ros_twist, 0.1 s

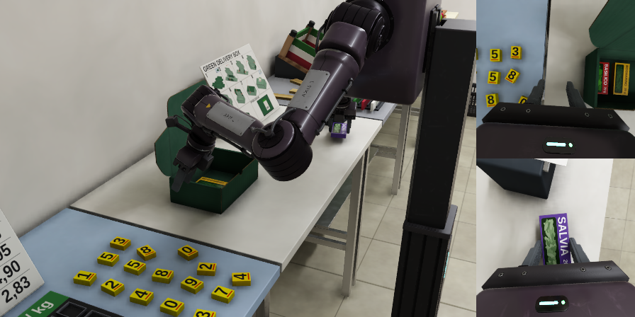R 293 -550 38, 8 -39 -92, -98 -22 0, 53. L 478 258 140, 43 0 -90, -1 -100 0, 44. Base. Camera -213 1346 783, 40 -82 -41, -90 -44 0

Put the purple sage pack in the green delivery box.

right_twist: {linear: {x: 0.087, y: 0.228, z: 0.067}, angular: {x: -0.07, y: -0.02, z: 0.67}}
right_gripper: {position: 0.051}
left_twist: {linear: {x: -0.001, y: 0.003, z: 0.000}, angular: {x: 0.00, y: 0.00, z: 0.00}}
left_gripper: {position: 0.044}
cmd_vel: {linear: {x: 0.000, y: 0.000}, angular: {z: 0.00}}
